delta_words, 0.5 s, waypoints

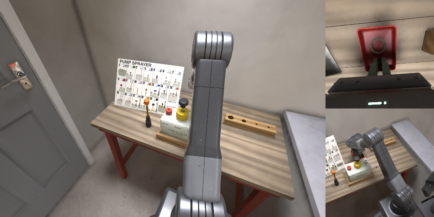R 229 648 675, 0 100 0, 92 0 -40, 11. Base. Camera 676, 0 66 75, 100 0 0

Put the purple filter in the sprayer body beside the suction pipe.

R up 4 open 15 B500500500
